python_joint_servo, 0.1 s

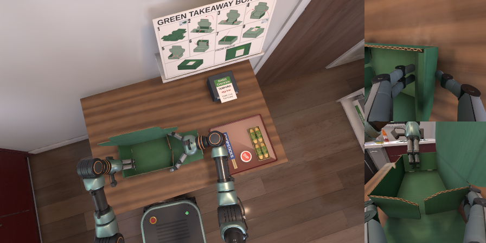R joints 21 9 69 78 -91 -1, 533 -95 42, 3 93 -36, 100 -3 0, 126, tips 0 -93 134, 12 80 143, -12 79 144. L joints 18 -9 95 13 -112 -81, 499 101 29, -1 -36 -93, -2 93 -36, 38, tips 0 28 144, 12 -27 146, -12 -27 145. Torso joints 753. Base. Camera 418 -143 1147, 21 -4 -98, -20 -98 0
right.servo_j([0.362, 0.164, 1.202, 1.356, -1.597, -0.016])
right.gripper.move(0.126)
right.move_thumb(0.000, -0.093, 0.134)
right.move_index(0.012, 0.080, 0.143)
right.move_middle(-0.012, 0.079, 0.144)
left.servo_j([0.321, -0.162, 1.654, 0.231, -1.963, -1.415])
left.gripper.move(0.038)
left.move_thumb(0.000, 0.028, 0.144)
left.move_index(0.012, -0.027, 0.146)
left.move_middle(-0.012, -0.027, 0.145)
torso.move(0.753)
base.move(0.000, 0.000, 0.000)

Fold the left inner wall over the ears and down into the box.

right.servo_j([0.363, 0.163, 1.202, 1.355, -1.598, -0.016])
right.move_middle(-0.012, 0.078, 0.144)
left.servo_j([0.315, -0.163, 1.660, 0.201, -1.960, -1.420])
left.gripper.move(0.029)
left.move_thumb(0.000, 0.023, 0.144)
left.move_index(0.012, -0.022, 0.146)
left.move_middle(-0.012, -0.022, 0.145)
